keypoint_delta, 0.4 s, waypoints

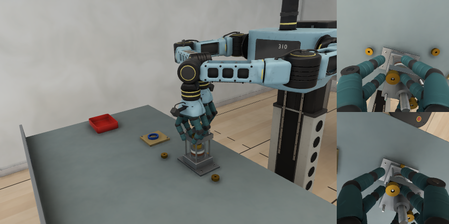R 97 387 854, 0 100 0, 81 0 -59, 25, tips 19 -21 131, 19 21 131, -19 21 131, -19 -21 131. L 56 387 743, 0 100 0, -74 0 68, 25, tips 19 21 131, 19 -21 131, -19 -21 131, -19 21 131. Base. Camera 530, -2 37 93, 100 6 0

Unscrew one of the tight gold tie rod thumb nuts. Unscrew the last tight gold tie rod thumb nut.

R505499496519501502482501497t500505499i500494499m500495500r500505500 L496500506518499503479499497t500495499i500508498m500508498r500494498 B500500500
